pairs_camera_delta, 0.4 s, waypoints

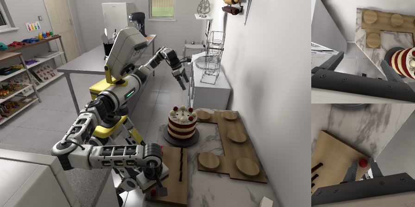R -10 344 653, 0 85 53, -81 31 -50, 36. L 196 -127 1101, 48 82 32, -32 50 -80, 110. Base. Camera 676, 0 -85 -53

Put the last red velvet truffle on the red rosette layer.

R: position x=+0 y=-3 z=-2 grip=-14 | base forward=+0 left=+0 turn_left=+0.0
